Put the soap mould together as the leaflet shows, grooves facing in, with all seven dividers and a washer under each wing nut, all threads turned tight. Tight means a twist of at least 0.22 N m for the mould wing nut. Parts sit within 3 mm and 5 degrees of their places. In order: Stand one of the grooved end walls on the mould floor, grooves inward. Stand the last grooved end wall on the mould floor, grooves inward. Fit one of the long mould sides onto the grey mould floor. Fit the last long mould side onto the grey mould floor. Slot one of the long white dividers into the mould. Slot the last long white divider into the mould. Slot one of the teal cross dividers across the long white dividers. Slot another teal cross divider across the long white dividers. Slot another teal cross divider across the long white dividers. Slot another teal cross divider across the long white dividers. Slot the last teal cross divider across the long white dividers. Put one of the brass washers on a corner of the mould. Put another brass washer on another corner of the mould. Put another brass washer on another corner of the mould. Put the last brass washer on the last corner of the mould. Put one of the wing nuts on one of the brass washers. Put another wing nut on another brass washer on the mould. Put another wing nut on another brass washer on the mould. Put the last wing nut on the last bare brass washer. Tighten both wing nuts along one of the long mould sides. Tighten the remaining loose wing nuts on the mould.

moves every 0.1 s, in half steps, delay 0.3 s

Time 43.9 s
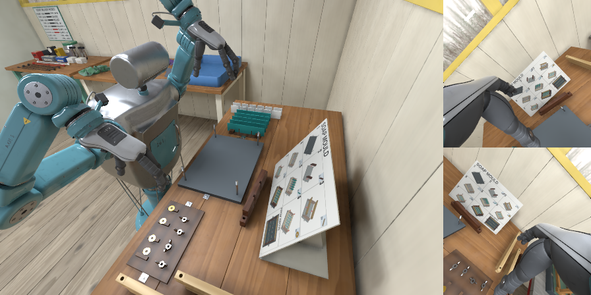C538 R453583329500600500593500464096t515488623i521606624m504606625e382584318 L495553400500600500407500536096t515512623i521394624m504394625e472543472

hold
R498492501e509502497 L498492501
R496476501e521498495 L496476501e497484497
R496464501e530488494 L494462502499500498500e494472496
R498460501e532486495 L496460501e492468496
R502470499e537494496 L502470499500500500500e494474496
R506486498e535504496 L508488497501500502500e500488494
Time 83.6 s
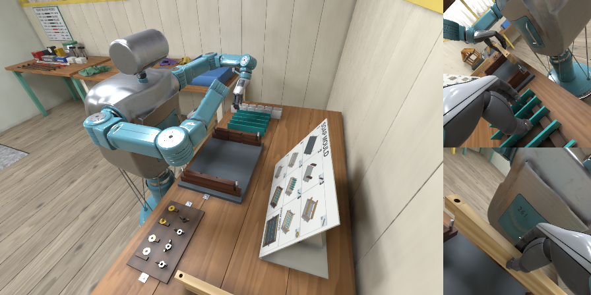C538 R470630434501600497407502537014t515532626i521561627m503561626e463595369 L519634507499600505542496591045t515483625i521424625m504423625e482593573

R500528500
R500526500e499510498
R498524501e499508498
R498518501e497508499
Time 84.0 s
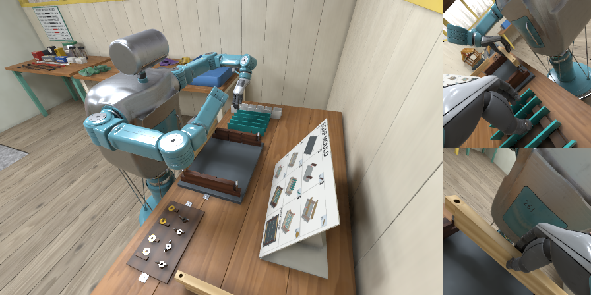C538 R469638435502600495407504536014t515532626i521561627m503561626e463599369 L519634507499600505542496591045t515483625i521424625m504423625e482593573

R496512501e497506499
R497506503
R497506503
R496502501
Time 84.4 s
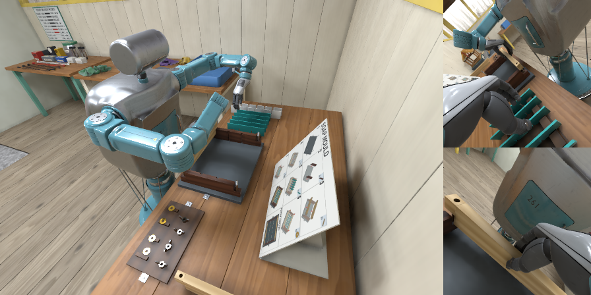C538 R469642435503600495407504536014t515532626i521561627m503561626e463601369 L519634507499600505542496591045t515483625i521424625m504423625e482592573

R495502498
R497502499
R500502500
R500504500
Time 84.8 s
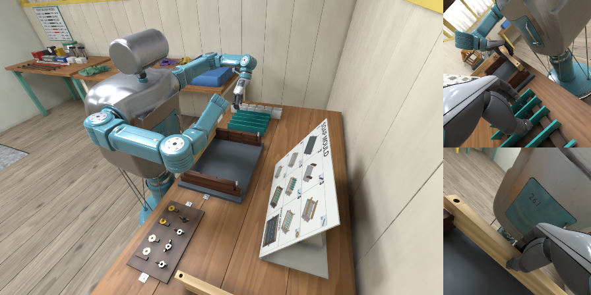C538 R469643435503600495407504536014t515532626i521561627m503560626e463601369 L519634507499600505542496591045t515483625i521424625m504423625e482593573

R502504499
hold
R504504499
R502504499
R500506500
hold
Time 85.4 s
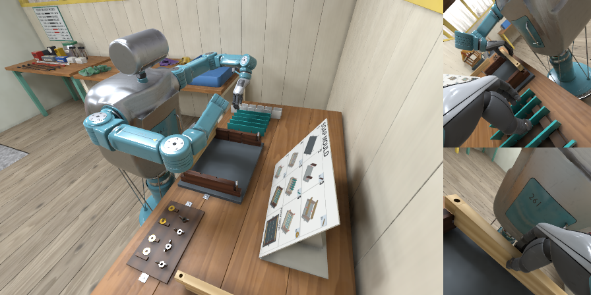C538 R470643435502600495407504535014t515532626i521561627m503561626e463601369 L519634507499600505542496591045t515483625i521424625m504423625e482593573

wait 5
R501506497
hold
R500506496
R501506497501500502500
R500508500
hold
hold
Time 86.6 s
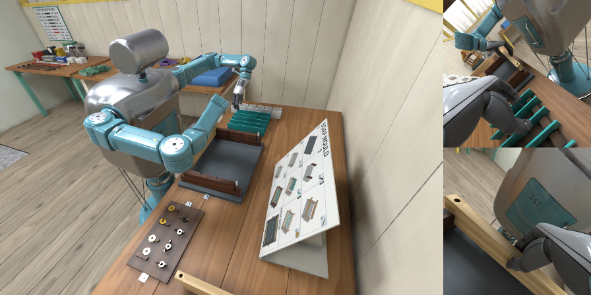C538 R470644434502600496407504535014t515532626i521561627m503561626e463602369 L519634507499600505542496591045t515483625i521424625m504423625e482593573

hold
hold
hold
R501508502
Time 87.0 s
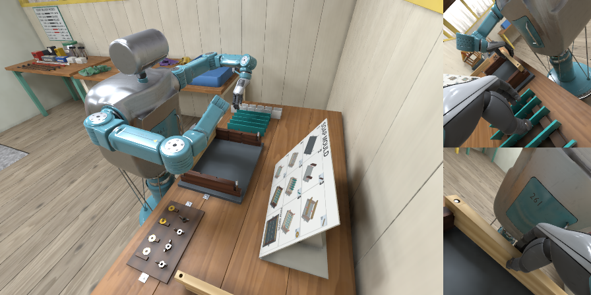C538 R470644434502600496407503535014t515532626i521561627m503561626e463602369 L519634507499600505542496591045t515483625i521424625m504423625e482593573

R501518502
R498522501
R500518500
R500516500
R500514500
hold
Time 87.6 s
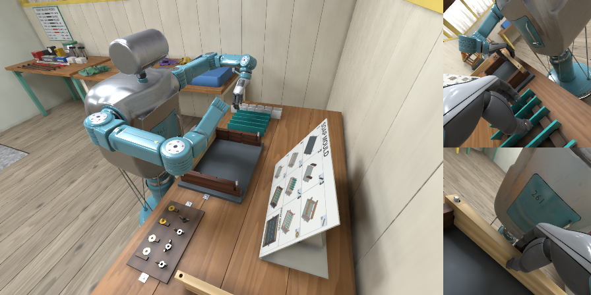C538 R470648434502600496407503535014t515532626i521561627m503561626e462604369 L519634507499600505542496591045t515483625i521424625m504423625e482593573

hold
hold
hold
hold
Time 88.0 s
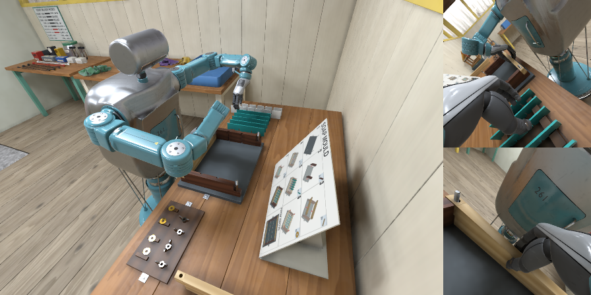C538 R470650434502600496407503535014t515532626i521561627m503561626e462605369 L519634507499600505542496591045t515483625i521424625m504423625e482593573

R498502501t499506499i500492498m501492497
R496502501t501500500i500499500m500499500
R496502501t500499500i500501500m500501500
R496502501t500500499i500503500m500502500
Rt500500499i500503500m500503500
Rt500500499i500504500m500504500
Rt500495498i500506499m500508499
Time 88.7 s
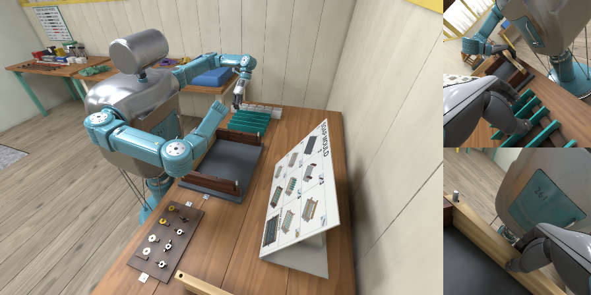C538 R469650435502600496407503536019t515528627i521562627m503561626e462606369 L519634507499600505542496591045t515483625i521424625m504423625e482593573

Rt500491498i500510499m500511499
Rt500486497i500513499m501514499
Rt500492499i500508500m501509500
Rt500497500m501503500
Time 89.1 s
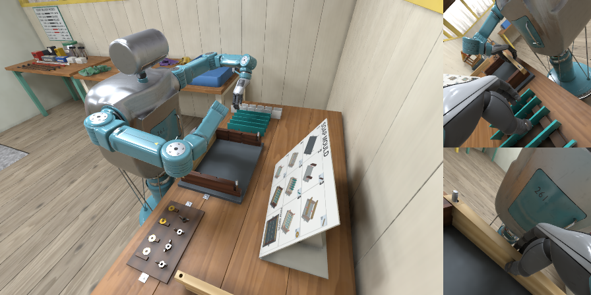C538 R469650435502600496407503535030t515524625i521568626m503569626e462606369 L519634507499600505542496591045t515483625i521424625m504423625e482593573

R500494500t500501501
R500478500
R501456497500502500500t500501500e503470497
R502430489500512500500e499456485
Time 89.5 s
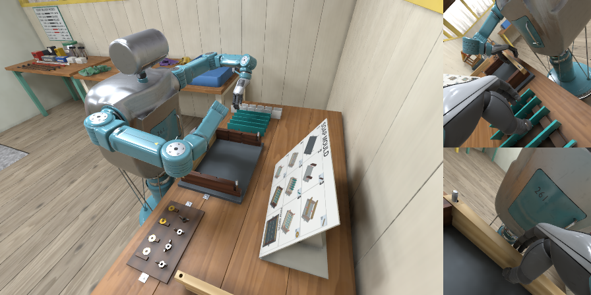C538 R469650435502600496407503535046t515516624i521577626m504577625e462606369 L519634507499600505542496591045t515483625i521424625m504423625e482593573

R507422472498526501500e487456464
R512442446499548503500e466472434
R518470427500566504500e445488410
R520488418500576504500e432498404
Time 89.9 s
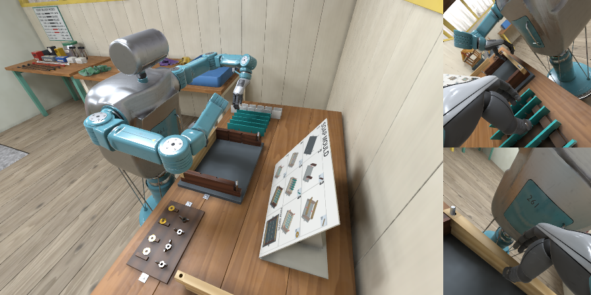C538 R469638432502600495410504544045t515517624i521577626m504577625e461598365 L519634507499600505542496591045t515483625i521424625m504423625e482593573

R520496418500578504500e423500409
R520500418500578504500e418500418
R521502415499576503500e415498427
R520502416499576503500e411496435
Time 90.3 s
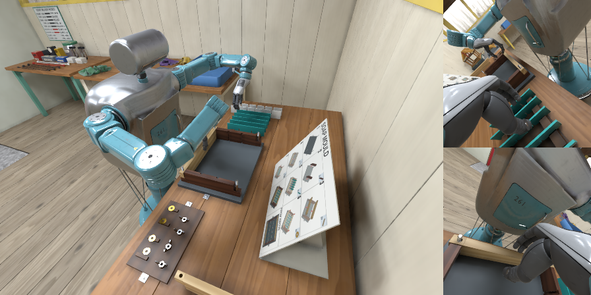C538 R473633416496600495443502582045t515517624i521577626m504577625e448597347 L519634507499600505542496591045t515483625i521424625m504423625e482593573

R520500416499576503500
R520498416499576503500
R521500415499576503500
R520500416501576502500
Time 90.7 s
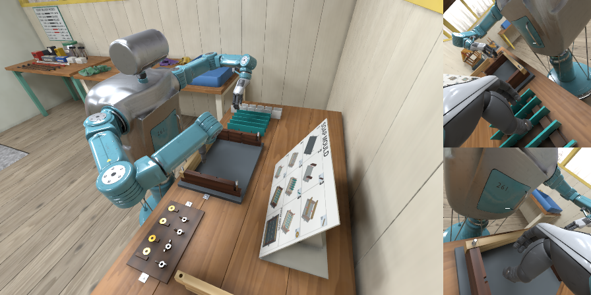C538 R477634399492600498494501600045t515517624i521577626m504577625e430596333 L519634507499600505542496591045t515483625i521424625m504423625e482593573

R520500416501576502500
R520500416503576501500e426488481
R520500416503578501500
R518500416503578501500
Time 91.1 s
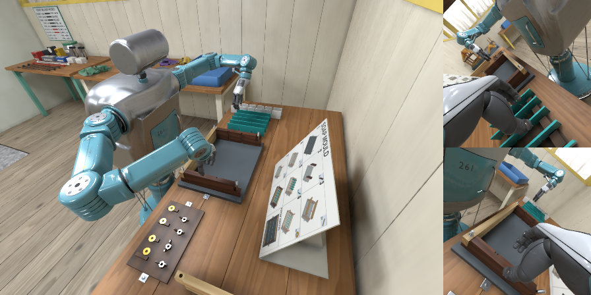C538 R481633382491599503548502588045t515517624i521577626m504577625e414596326 L519634507499600505542496591045t515483625i521424625m504423625e482593573

R518500416503576501500
R518500416502576499500
R518500416502576499500
R518500416503578501500
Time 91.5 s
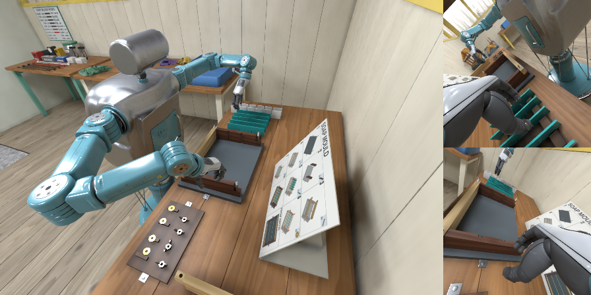C538 R485634365493599510587501550045t515517624i521577626m504577625e401594324 L519634507499600505542496591045t515483625i521424625m504423625e482593573

R518500416503578501500
R518502418503578501500
R518502418502576499500e500492500
R518500416502576499500
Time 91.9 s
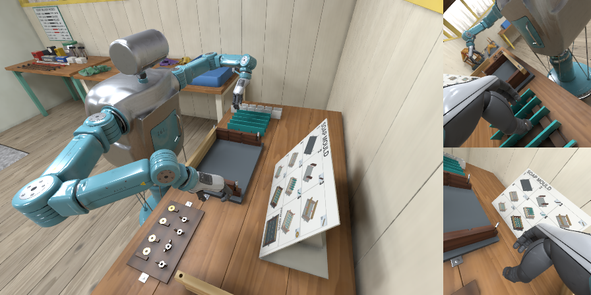C538 R489633347499599515600501497045t515517624i521577626m504577625e395594324 L519634507499600505542496591045t515483625i521424625m504423625e482593573

R518498416499578498500
R517502419499578498500
R517502421499578496500
R519500420499578498500
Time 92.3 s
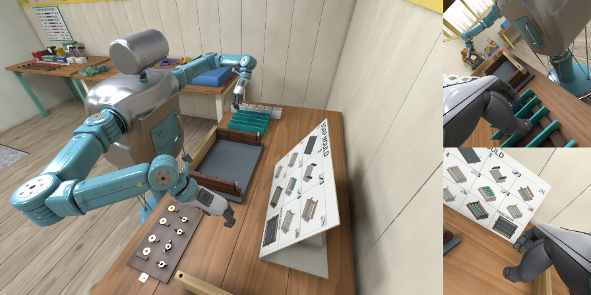C538 R493633330508599514583501445045t515517624i521577626m504577625e396593324 L519634507499600505542496591045t515483625i521424625m504423625e482593573

R519500420499578498500
R519502420499578498500e562494511
R519502420499578498500e572492516
R519500420499578498500e579494522
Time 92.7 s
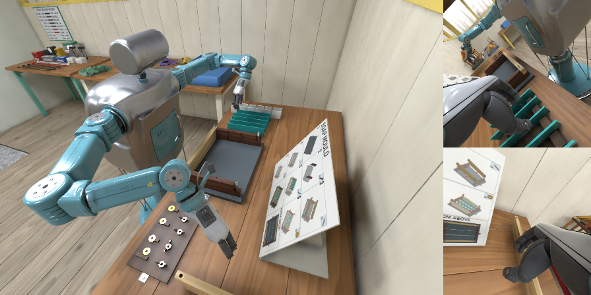C538 R497633313517598508542500409045t515517624i521577626m504577625e405593324 L519634507499600505542496591045t515483625i521424625m504423625e482593573

R521508424499574498500e590500528
R519526431499568498500e585506534
R514544446499556498500
R508550469500534500500
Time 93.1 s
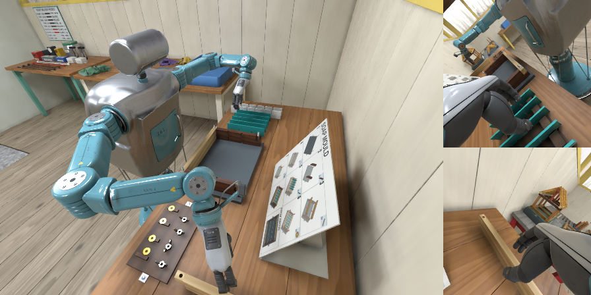C538 R501634296520598498488500401045t515517624i521577626m504577625e421592329 L519634507499600505542496591045t515483625i521424625m504423625e482593573

R505546490
R502526499498502501500
hold
hold
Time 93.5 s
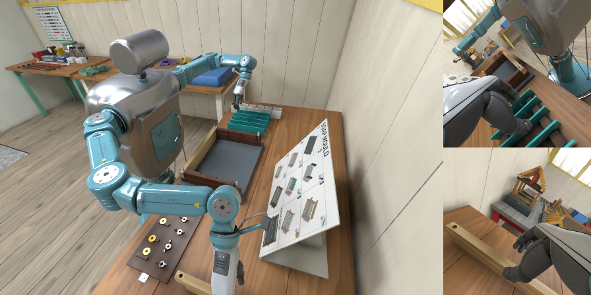C538 R503643288520598493462501407045t515517624i521577626m504577625e432595334 L519634507499600505542496591045t515483625i521424625m504423625e482593573

hold
hold
R502512499
R502524499
R504536500
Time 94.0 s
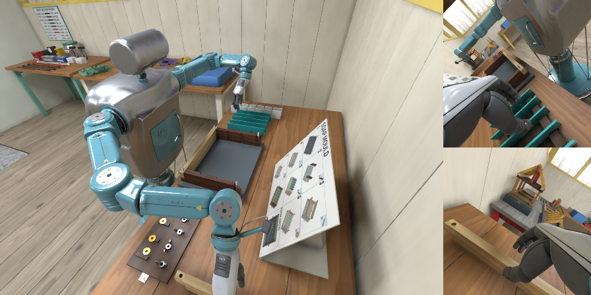C538 R503644288520598492462500407045t515517624i521577626m504577625e432596334 L519634507499600505542496591045t515483625i521424625m504423625e482593573

R502542499
R502538499
R500530500
R500516500
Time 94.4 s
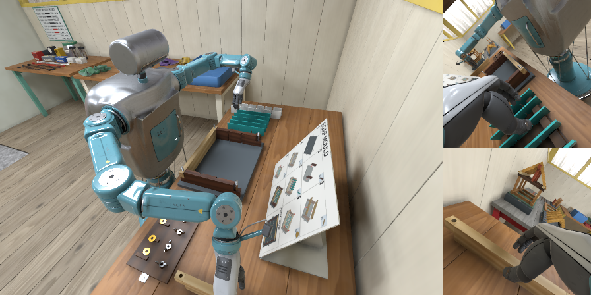C538 R503649288520598492462500407045t515517624i521577626m504577625e433599334 L519634507499600505542496591045t515483625i521424625m504423625e482593573

hold
hold
R500500500
hold
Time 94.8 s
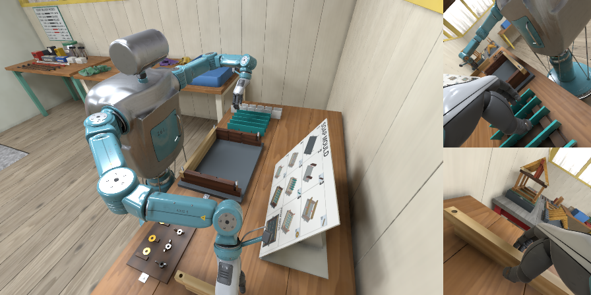C538 R503654287520598492462500407045t515517624i521577626m504577625e433601335 L519634507499600505542496591045t515483625i521424625m504423625e482593573

Rt501514500i500486499m500487500
Rt502520500i501488500
Rt502521500i501488500m500486500
Rt502516499i500487499m500485497
Rt501515498i500486498m500485496
R500502500t502523493i499485496m500484494
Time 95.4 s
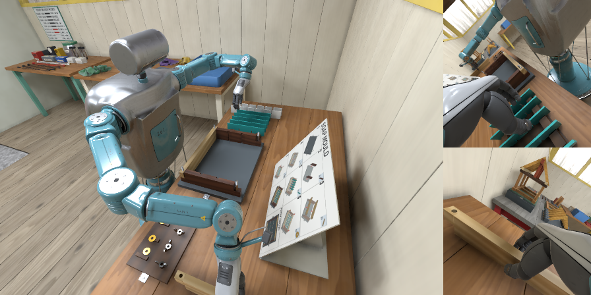C538 R503654287520598492462500407020t516531625i521566626m504566626e433601335 L519634507499600505542496591045t515483625i521424625m504423625e482593573

Rt503531489i499484495
Rt502533488
Rt501533488
Rt500534487
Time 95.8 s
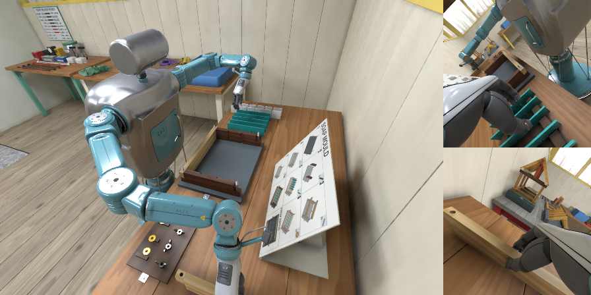C538 R503654287520598492462500407014t516531627i522560626m503561626e433601335 L519634507499600505542496591045t515483625i521424625m504423625e482593573

hold
hold
R500484500
R500464500
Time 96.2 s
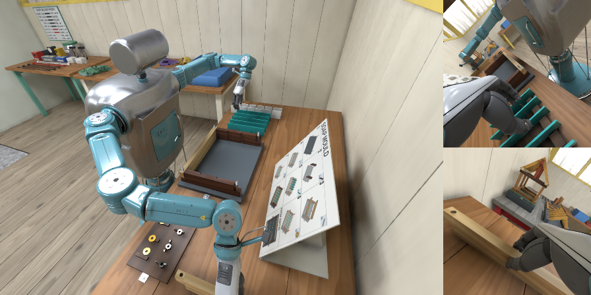C538 R503654287520598492463500407014t516533626i522561627m503562626e433601335 L519634507499600505542496591045t515483625i521424625m504423625e482593573

R500434500
R499416503
R499406503e499454498
R494408507e495454498
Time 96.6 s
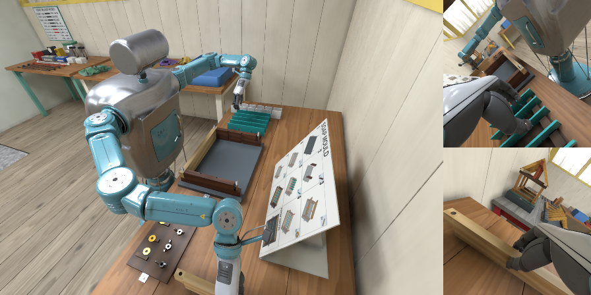C538 R503647287520598492462500407014t516533626i522561627m503562627e432598334 L519634507499600505542496591045t515483625i521424625m504423625e482593573

R473418525e473462485
R450434549e443474472
R425462569e423490465
R413486582e415498468
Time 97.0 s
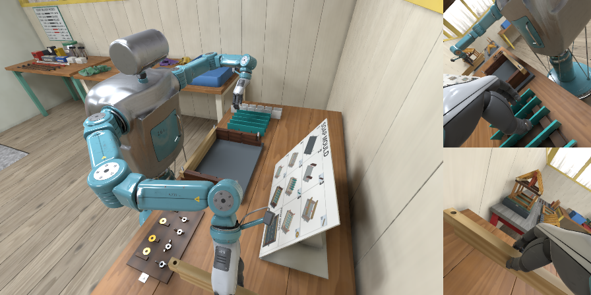C538 R502631289520598492462500407014t516533626i522561627m503562627e430590333 L519634507499600505542496591045t515483625i521424625m504423625e482592573

R407498588
R407500588
R408500590e436492488
R410500591e435466492
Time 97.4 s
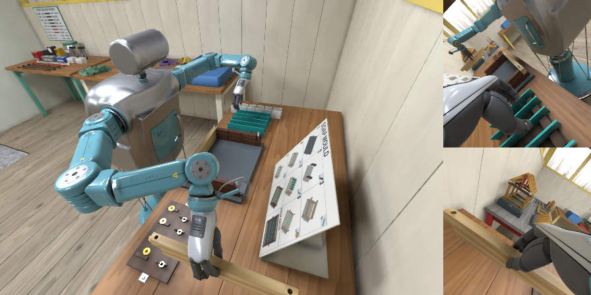C538 R487624303520598491462499407014t516533626i522561627m503562627e413589326 L519634507499600505542496591045t515483625i521424625m504423625e482592573

R417500597501496504500e449452500 Le502500499
R431500605501488504500e467454504 Le500502500
R471502611503474503500e501452508
R513502615503462501500e539440518
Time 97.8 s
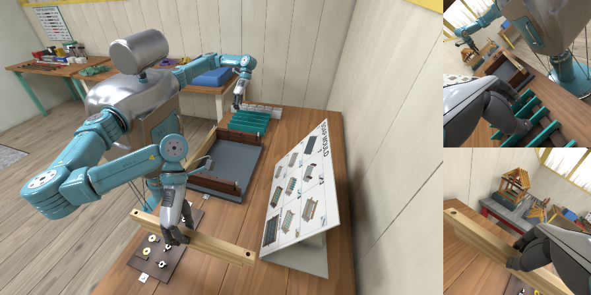C538 R469624322521597491463499407014t516533626i522562627m503562627e400584325 L519634507499600505542496591045t515483625i521424625m504423625e482593573

R550500610503452501500e565440525
R570500602501446502500e576456527
R582498598503444501500e577466529
R583500597503444501500
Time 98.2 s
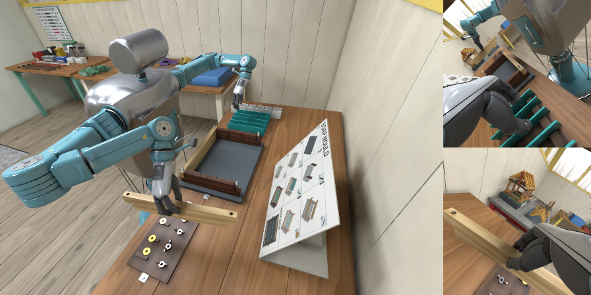C538 R465624344521598495483499401014t516533626i522562627m503562627e405573327 L519634507499600505542496591045t515483625i521424625m504423625e482593573

R586498598502444499500
R588498597502444499500
R588498597502442499500
R587498595502442499500
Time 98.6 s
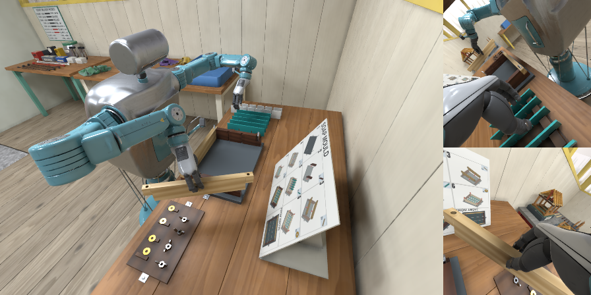C538 R481624365520598504522499402014t516533626i522562627m503562627e421567334 L519634507499600505542496591045t515483625i521424625m504423625e482593573

R586500598502444499500
R588498597502444499500
R588500597502442499500e559512542
R587500595501444497500e556508547
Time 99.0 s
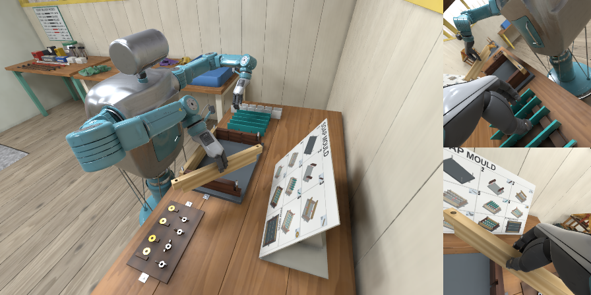C538 R499624384516598512558500418014t516533626i522562627m503562627e436568342 L519634507499600505542496591045t515483625i521424625m504423625e482593573

R577510586501450497500
R566524573501458497500
R541536547503472497500
R521540522
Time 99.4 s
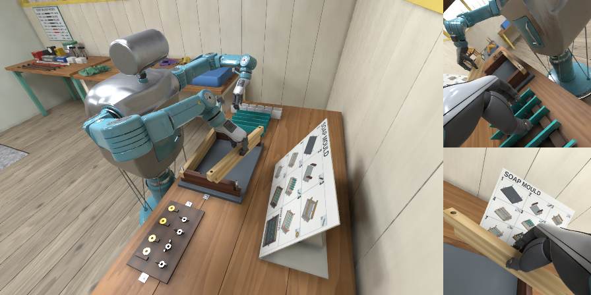C538 R516625404510598517585500447014t516533626i522562627m503562627e448570351 L519634507499600505542496591045t515483625i521424625m504423625e482593573

R507526506502496499500
hold
hold
R500500500
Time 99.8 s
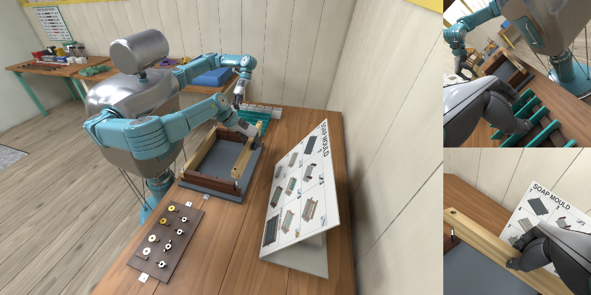C538 R523632412508598519592500461014t516533626i522562627m503562627e452575355 L519634507499600505542496591045t515483625i521424625m504423625e482593573

hold
hold
R500498500
hold
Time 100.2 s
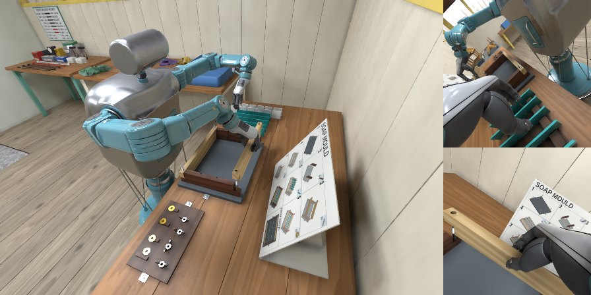C538 R523632413508598520592500462014t516533626i522562627m503562627e452576354 L519634507499600505542496591045t515483625i521424625m504423625e482593573

hold
R502508499503500501500
R502520499506498504500
R502528499e501510497
R500528500
R500528500
R498530501
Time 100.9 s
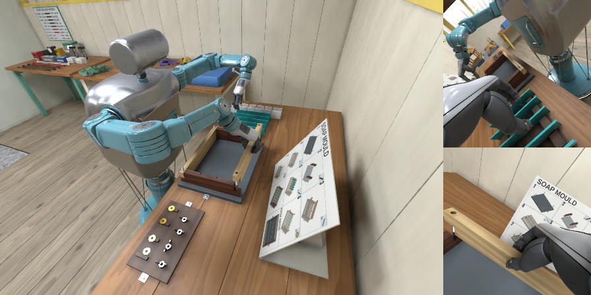C538 R524636412505597522593503462014t516533626i522562627m503562627e452578354 L519634507499600505542496591045t515483625i521424625m504423625e482593573

R500534500
R500534500
R498534501
R499536503t498519492
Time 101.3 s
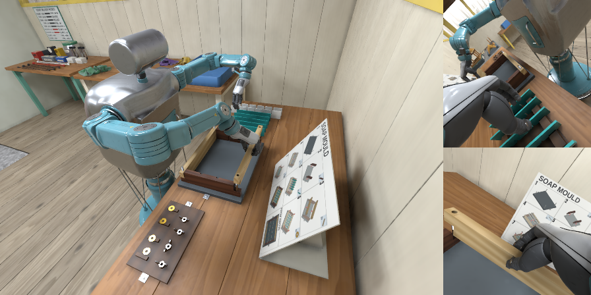C538 R524638412507597522593502463014t516533626i522562627m503561626e453579354 L518634507499600505542496591045t515483625i521424625m504423625e482593573

R498534501t498523490
R497530497t498528488
R495522498t501537484
R496522500t500538483
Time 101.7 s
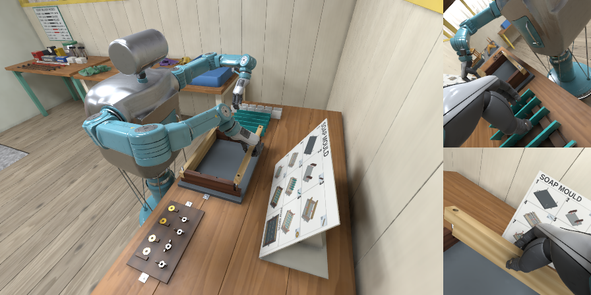C538 R524640413506597523593503463014t515531626i523560627m503560626e453580354 L519634507499600505542496591045t515483625i521424625m504423625e482593573

R496522500
R494522500
R494522500
hold
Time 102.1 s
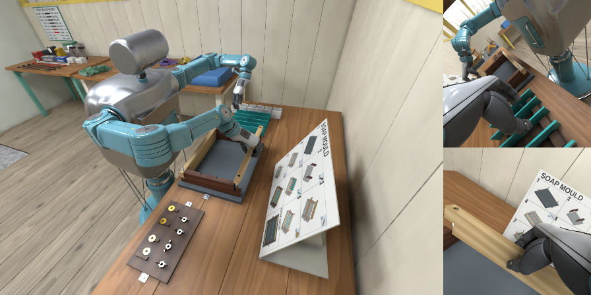C538 R524640413507597523593502463014t515533625i523562627m503561626e453580354 L518634507499600505542496591045t515483625i521424625m504423625e482593573

R496524500
R497524499
hold
hold
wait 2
